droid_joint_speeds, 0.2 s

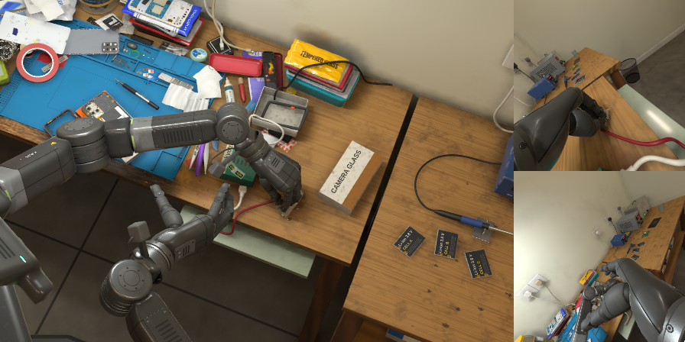R joints 118 27 -77 127 -134 75 -19, 454 85 373, 31 89 -33, 93 -36 -8, 96, tips 15 -12 123, 21 106 124, 4 106 125, -13 107 122, -28 104 102. L joints 69 27 -46 58 87 -60 -40, 678 146 14, 5 -24 -97, -60 77 -23, 0, tips 14 -45 123, 21 -55 126, 4 -50 124, -12 -46 122, -28 -49 109. Torso joints 173. Camera 253 -502 1685, 22 40 -89, 92 -40 5

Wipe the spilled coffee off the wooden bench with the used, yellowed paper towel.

[0.00, 0.00, 0.00, 0.00, 0.00, 0.00, 0.00, 0.00, 0.000, 0.000, 0.000, 0.000, 0.000, 0.000, 0.000, 0.000, 0.000, 0.000, 0.000, 0.000, 0.000, 0.000, 0.000, 0.00, -0.04, -0.02, 0.02, -0.04, 0.02, 0.05, 1.00, 0.000, 0.000, 0.000, 0.000, 0.000, 0.000, 0.000, 0.000, 0.000, 0.000, 0.000, 0.000, 0.000, 0.000, 0.000, 0.000]
